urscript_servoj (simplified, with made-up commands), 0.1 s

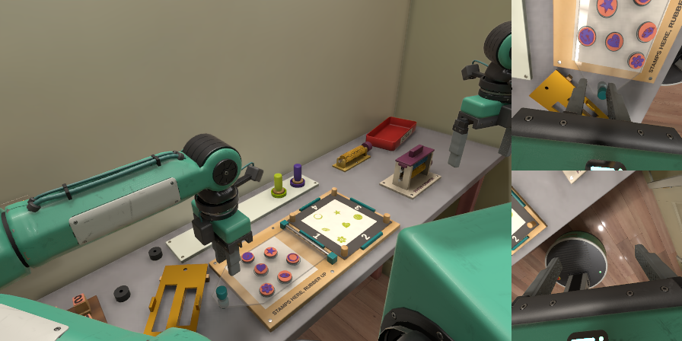R joints 105 61 -88 122 -75 99 -117, 465 -274 177, 0 0 -100, 0 -100 0, 110. L joints 95 62 -92 130 92 -90 2, 440 259 78, 1 0 -100, -91 -42 -1, 30. Torso joints 508. Camera 2 282 518, 84 -17 -51, -24 -97 -7
right: servoj([1.8369, 1.0581, -1.5356, 2.1274, -1.3171, 1.7252, -2.0497])
right: rq_move(0)
left: servoj([1.6520, 1.0797, -1.6027, 2.2620, 1.6122, -1.5718, 0.0391])
left: rq_move(186)
set_torso([0.508])

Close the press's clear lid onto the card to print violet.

right: servoj([1.8362, 1.0572, -1.5363, 2.1249, -1.3180, 1.7255, -2.0513])
left: servoj([1.6253, 1.1605, -1.6148, 2.3225, 1.5839, -1.5598, 0.0182])
